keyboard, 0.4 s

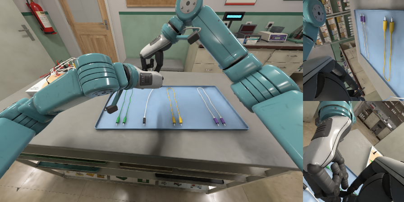R -2 199 361, -1 100 1, -100 -1 0, 0, tips 15 35 124, 16 57 126, 6 44 64. L -3 214 344, -1 50 87, -100 0 -1, 8, tips 15 -31 124, 15 -64 126, 7 -44 65. Base. Head 0 43. Camera 391, 0 68 73, 100 0 0

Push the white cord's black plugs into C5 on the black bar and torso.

R> d2 x1 L> a5 r3 s37 x1 thumb 0 1 0 middle -1 -1 3
